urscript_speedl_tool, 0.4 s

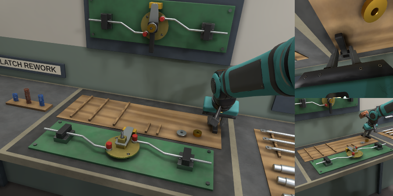R 277 461 750, 11 87 47, -97 0 23, 33. Camera 480, 2 45 89, 100 -5 0

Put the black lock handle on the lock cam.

speedl(in_tool([0.000, -0.002, 0.000, 0.00, 0.00, 0.00]), a=5)
rq_move(255)
